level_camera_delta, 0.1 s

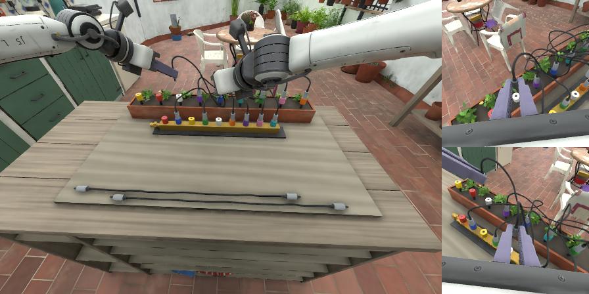R 0 252 490, -34 59 74, 91 -1 42, 13. L -166 230 574, 43 59 68, 84 1 -54, 13. Base. Head 0 46. Camera 434, 0 72 70, 100 0 0

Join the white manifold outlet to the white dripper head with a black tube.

R493534497501501503487 L502525510502499498487 B500500500 E501500
